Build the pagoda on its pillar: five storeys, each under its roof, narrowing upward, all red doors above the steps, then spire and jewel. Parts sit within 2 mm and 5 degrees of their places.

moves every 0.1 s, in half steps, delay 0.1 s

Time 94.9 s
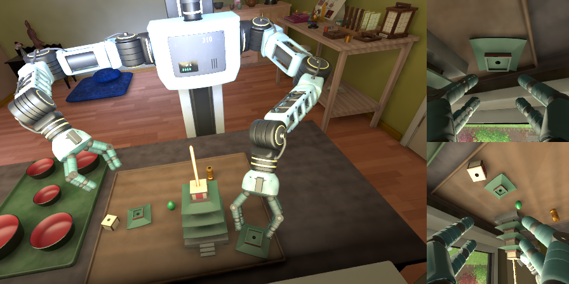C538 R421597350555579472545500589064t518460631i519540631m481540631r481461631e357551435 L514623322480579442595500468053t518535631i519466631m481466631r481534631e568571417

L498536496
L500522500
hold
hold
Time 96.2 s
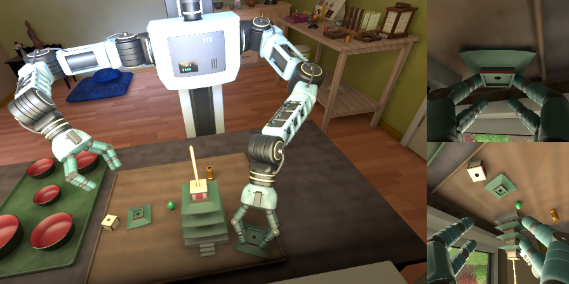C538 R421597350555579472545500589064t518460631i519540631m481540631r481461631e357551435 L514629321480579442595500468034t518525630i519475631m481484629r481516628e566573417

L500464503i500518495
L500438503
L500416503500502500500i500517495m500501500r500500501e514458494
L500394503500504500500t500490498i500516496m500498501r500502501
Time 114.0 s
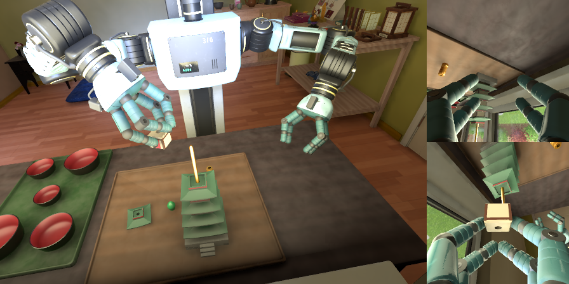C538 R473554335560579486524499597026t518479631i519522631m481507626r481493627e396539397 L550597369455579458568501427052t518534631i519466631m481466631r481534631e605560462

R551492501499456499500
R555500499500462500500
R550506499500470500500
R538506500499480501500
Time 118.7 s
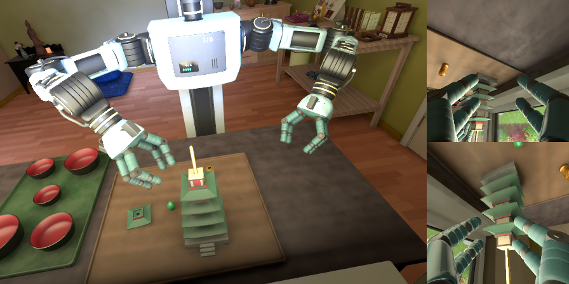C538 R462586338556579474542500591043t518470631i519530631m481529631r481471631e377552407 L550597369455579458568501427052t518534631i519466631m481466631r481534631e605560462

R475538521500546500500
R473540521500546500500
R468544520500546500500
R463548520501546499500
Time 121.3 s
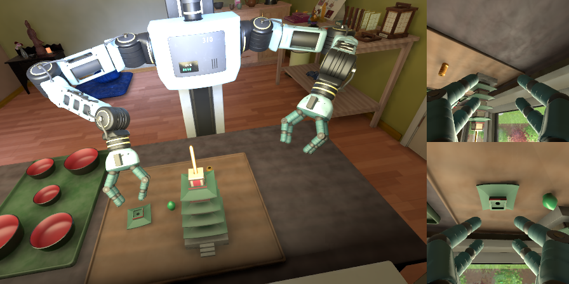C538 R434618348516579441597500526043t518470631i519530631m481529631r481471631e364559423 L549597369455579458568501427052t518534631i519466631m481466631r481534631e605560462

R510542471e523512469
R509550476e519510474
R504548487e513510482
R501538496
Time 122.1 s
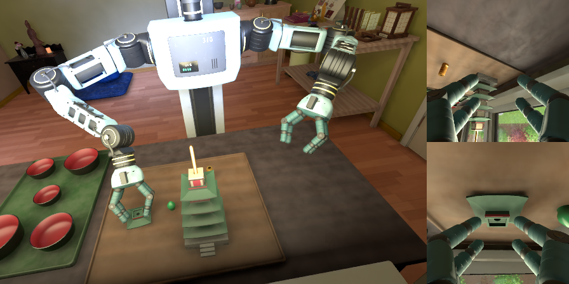C538 R435629343516579441597500526043t518470631i519530631m481529631r481471631e367562418 L549597369455579458568501427052t518534631i519466631m481466631r481534631e605560462

R499500501t500506500i500494500m500494500r500506500
R497502500499502499500t500512500i500488500m500488500r500512500
Rt500509500i500491500m500492500r500509500
Rt500504499i500493499m500494499r500506499
R500498503500500500500t500506497i500488496m500489496r500510496
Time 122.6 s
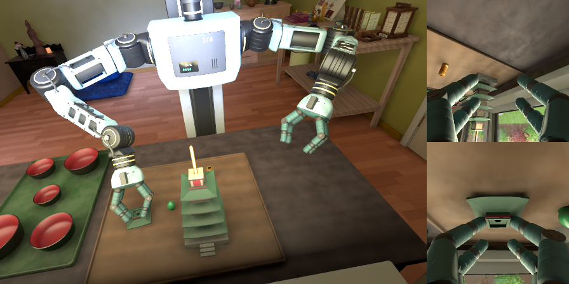C538 R435630343516579440597500525027t518479631i519522632m481520631r481480631e367562418 L549597369455579458568501427052t518534631i519466631m481466631r481534631e605560462

R500496503t500510496i500483493m500484494r500515494
R501484501i500484494m500487495
R500466500t500511497i500484494m500491497
R504440501500496500500m500497499r500503500
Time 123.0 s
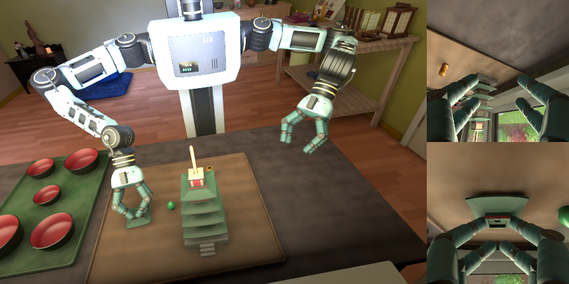C538 R435628343516579440597500525024t518480630i519520631m481507626r481493626e367561419 L549597369455579458568501427052t518534631i519466631m481466631r481534631e605560462

R510418501500490500500r500502500
R520400499500480500500
R531390496500470500500
R539386493500462500500
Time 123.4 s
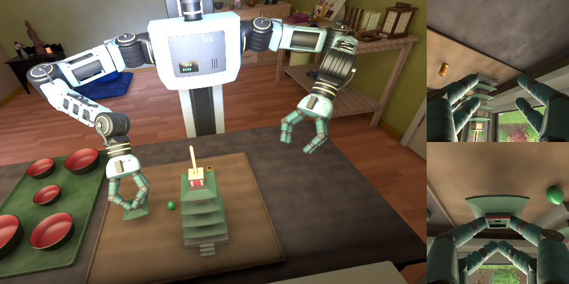C538 R437614342520579442595500532024t518480630i519520631m481507626r481493627e366557420 L549597369455579458568501427052t518534631i519466631m481466631r481534631e605560462

R545390492500456500500
R546392491500454500500
R548394492500454500500
R546394494499454499500
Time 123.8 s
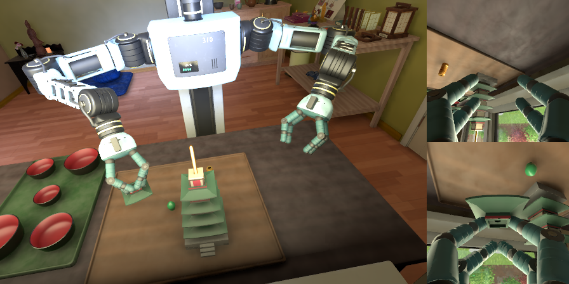C538 R445595341534579449583500555024t518480630i519520631m481507626r481493627e367552417 L549597369455579458568501427052t518534631i519466631m481466631r481534631e605560462

R546394494499454499500e528468469
R546394494499454499500
R546394494500456500500
R546394494500454500500
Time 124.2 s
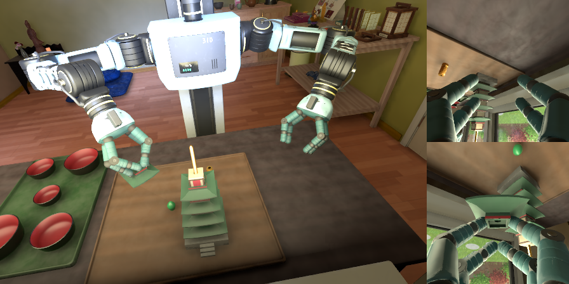C538 R454577340547579460565500576024t518480630i519520631m481507626r481493627e373547411 L549597369455579458568501427052t518534631i519466631m481466631r481534631e605560462

R546396494500454500500
R549404494499454499500
R552416493499456499500
R559434492499456499500
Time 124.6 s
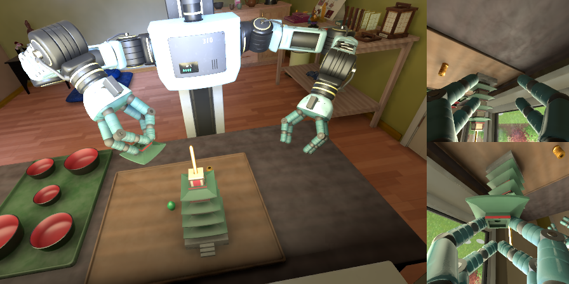C538 R462560338556579475542500591024t518480630i519520631m481507626r481493627e383542403 L549597369455579458568501427052t518534631i519466631m481466631r481534631e605560462

R563454490497456500500
R570476488497454500500e589480459
R574494487500456500500
R572502487500460500500
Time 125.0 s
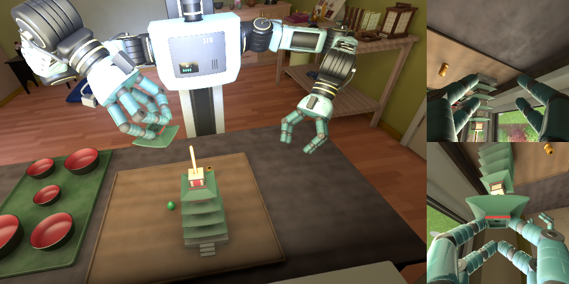C538 R474552336561579490515500599024t518480630i519520631m481507626r481493627e398538396 L550597369455579458568501427052t518534631i519466631m481466631r481534631e605560462

R563508490500466500500
R548506492497474500500
R532504497499480499500
R517502499
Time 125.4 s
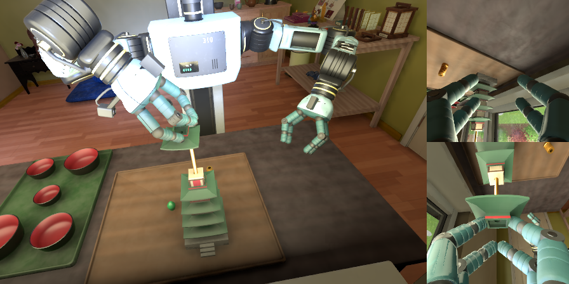C538 R485553334561579503495500600024t518480630i519520631m481507626r481493627e412538392 L550597369455579458568501427052t518534631i519466631m481466631r481534631e605560462

hold
hold
hold
hold
hold
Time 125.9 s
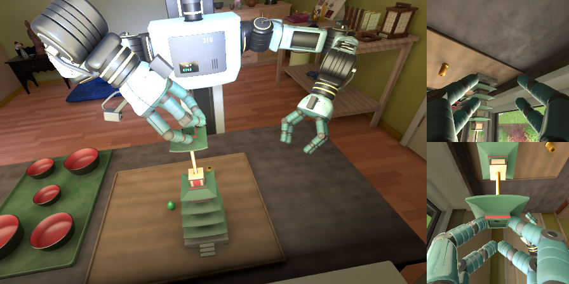C538 R486554334562579505492500600024t518480630i519520631m481507626r481493627e414538392 L550597369455579458568501427052t518534631i519466631m481466631r481534631e605560462

hold
R496498504
hold
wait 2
R497508503
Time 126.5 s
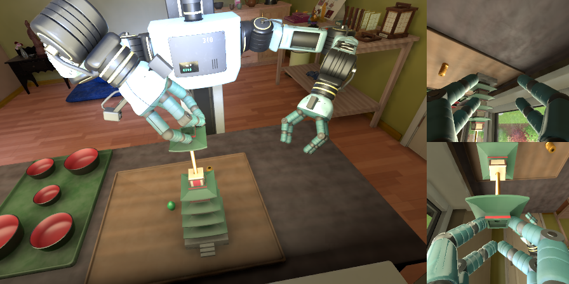C538 R486553335562579505492500600024t518480630i519520631m481507626r481493627e413538392 L550597369455579458568501427052t518534631i519466631m481466631r481534631e605560462

R499516504500498497500
R499522504
R497526503
R497530503
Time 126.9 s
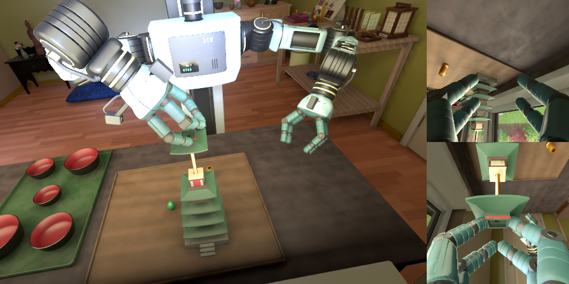C538 R486556335562578506491500600024t518480630i519520631m481507626r481493627e412540392 L550597369455579458568501427052t518534631i519466631m481466631r481534631e605560462

R497534503
R499546501
R496558502e483524501
R496564502
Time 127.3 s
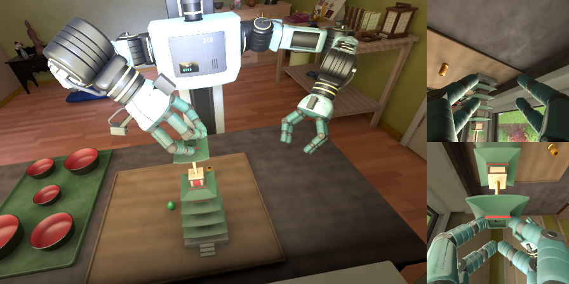C538 R486563335562578506491500600024t518480630i519520631m481507626r481493627e410544392 L550597369455579458568501427052t518534631i519466631m481466631r481534631e605560462

R496562502
R497550503
R497536503
R497524503
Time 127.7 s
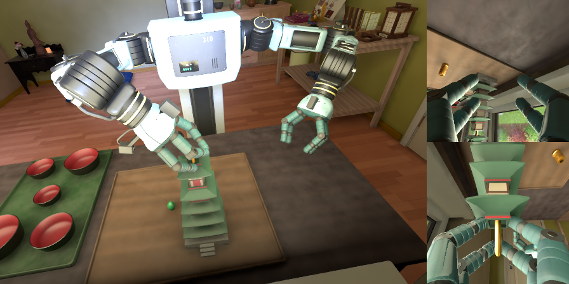C538 R486573335563578506491500600024t518480630i519520631m481507626r481493627e407548392 L550597369455579458568501427052t518534631i519466631m481466631r481534631e605559462

R497518503
hold
hold
hold
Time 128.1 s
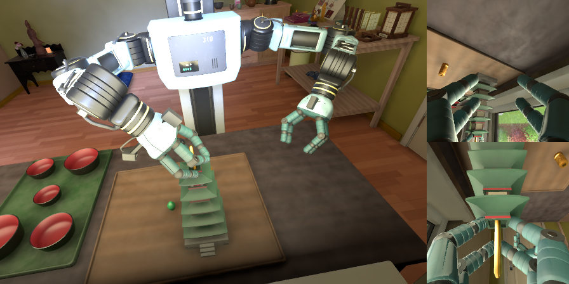C538 R486576335563578506491500600024t518480630i519520631m481507626r481493627e407549392 L550597369455579458568501427052t518534631i519466631m481466631r481534631e605559462

Rt500505499i500491498m500499500r500501500
R497498500t500501500i500501500m500499500r500499500
Rt500498500i500502500m500502500r500498500
R496496502t500496500i500504500m500504500r500496500
R490486502t500494500i500505500m500512502r500489502
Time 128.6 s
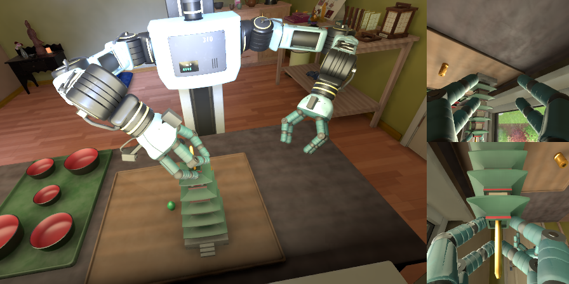C538 R486576335562578506491500600029t518478631i519523631m481508627r481491627e407549392 L550597369455579458568501427052t518534631i519466631m481466631r481534631e605559462

R479474502i500505500m500514503r500487503
R452468499t500498500i500502500m500513503r500488503
R423472498500502500500m500509502r500491502
R401494505500510500500i500499500e426502525
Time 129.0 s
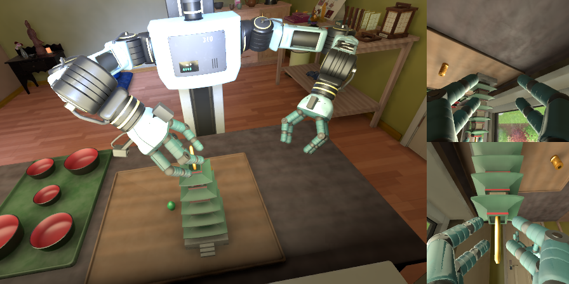C538 R479572334562578505491500600037t518474631i519527631m481522630r481478630e403548393 L550597369454579458568501427052t518534631i519466631m481466631r481534631e605559462

R395524518500520500500m500504501r500496501
R407560534500532500500
R429584549500540500500
R460594564501540501500
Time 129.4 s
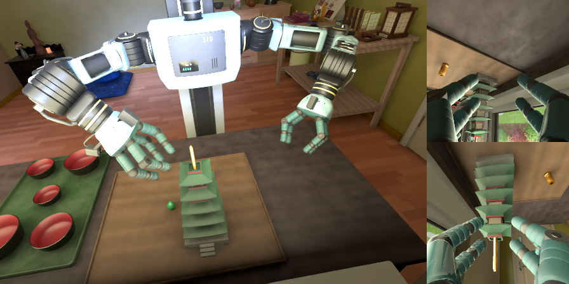C538 R463580338562578494508501600036t518474631i519526631m481525631r481475631e384552402 L549597369455579458568501427052t518534631i519466631m481466631r481534631e605559462

R489596580501536501500
R515590590501530501500e443514551
R535582595500526500500e465514536
R550574597500520500500e481514521
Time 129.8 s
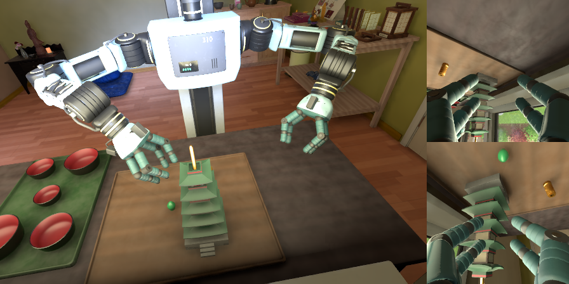C538 R464596352559579481529501596036t518474631i519526631m481526631r481474631e373556411 L550597369455579458568501427052t518534631i519466631m481466631r481534631e605560462

R558566596501516499500e497514506
R562564598503512500500e508516494
R567560596503512500500e516522485
R562554589501510499500e525530482
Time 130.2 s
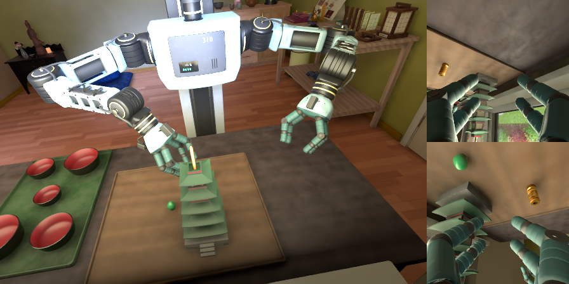C538 R474608368557579477537501593036t518474631i519526631m481526631r481474631e373559411 L550597369455579458568501427052t518534631i519466631m481466631r481534631e605560462

R556546578500510500500
R542534560
R530526544500504500500
R517514526
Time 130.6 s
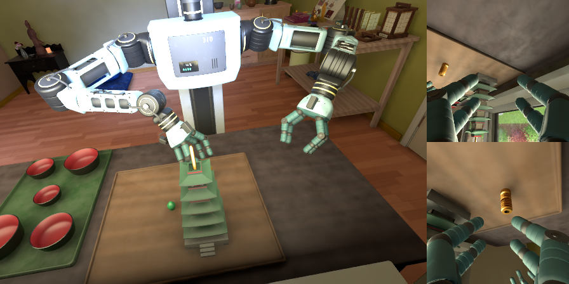C538 R483615379556579474542501591036t518474631i519526631m481526631r481474631e377564408 L550597369455579458568501427052t518534631i519466631m481466631r481534631e605560462

hold
hold
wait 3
R500500500
hold
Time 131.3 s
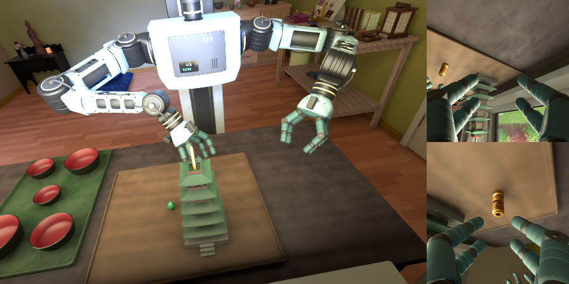C538 R484615381556579474542501591036t518474631i519526631m481526631r481474631e378565408 L550597369455579458568501427052t518534631i519466631m481466631r481534631e605560462

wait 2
R511510497
R522524490501500499500
R528540490
R524548492
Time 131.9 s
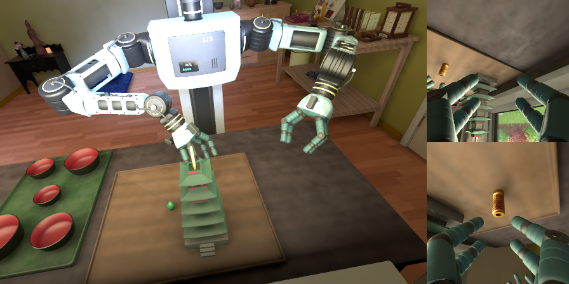C538 R486618379556579474542500591036t518474631i519526631m481526631r481474631e381567406 L550597369455579458568501427052t518534631i519466631m481466631r481534631e605560462

R514544497
R506536500
R501520501
R499510501
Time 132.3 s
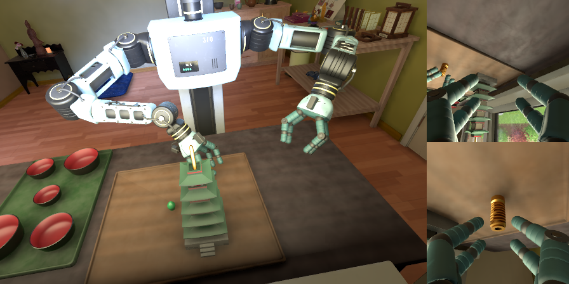C538 R489625379556579475542500591036t518474631i519526631m481526631r481474631e383571405 L550597369455579458568501427052t518534631i519466631m481466631r481534631e605560462

hold
hold
hold
R497500500t501511500i500488500m500489500r500511500
R497502500499502501500
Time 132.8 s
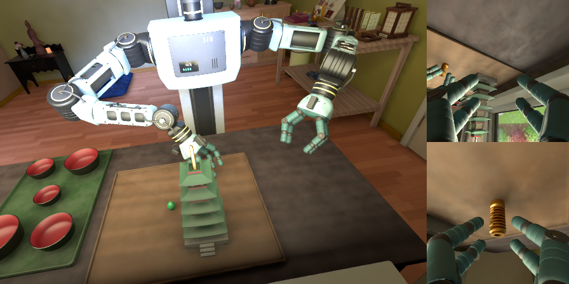C538 R489626378556579474542500591032t518476631i519524631m481524631r481476631e383571405 L550597369455579458568501427052t518534631i519466631m481466631r481534631e605560462

Rt500512500i500488500m500488500r500512500
Rt500502499i500496499m500496499r500504499
Rt500505498i500491496m500493497r500508497
Rt500508496i500485493m500488494r500512494
